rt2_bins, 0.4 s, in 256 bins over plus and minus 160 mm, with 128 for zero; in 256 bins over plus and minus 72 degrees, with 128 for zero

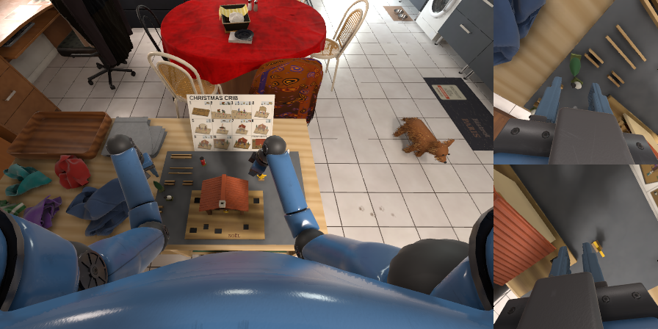R 500 -30 163, 12 27 -95, 91 -41 -1, 22. L 475 413 157, 0 0 -100, 52 -86 0, 43. Base. Head 0 60. Camera 97 0 910, 50 0 -87, 0 -100 0

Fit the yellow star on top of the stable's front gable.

0 150 99 91 132 126 163 194 128 128 128 128 128 128 137 128 128 128 128 128
